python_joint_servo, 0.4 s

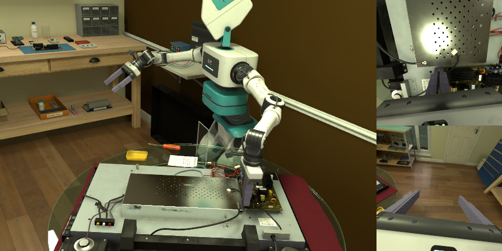R joints 70 41 -64 108 -145 72 55, 648 -157 267, 81 11 -57, 13 -99 0, 128. L joints 41 81 -36 41 -99 89 -59, 307 765 109, 0 0 -100, -27 -96 0, 5. Torso joints 306. Base. Camera 923 1664 888, -34 -84 -42, -94 35 6
right.servo_j([1.224, 0.717, -1.119, 1.879, -2.532, 1.260, 0.956])
right.gripper.move(0.128)
left.servo_j([0.724, 1.412, -0.620, 0.720, -1.735, 1.556, -1.027])
left.gripper.move(0.005)
torso.move(0.306)
base.move(0.000, 0.000, 0.000)

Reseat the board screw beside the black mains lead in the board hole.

left.servo_j([0.707, 1.414, -0.621, 0.722, -1.721, 1.543, -1.027])
left.gripper.move(0.000)
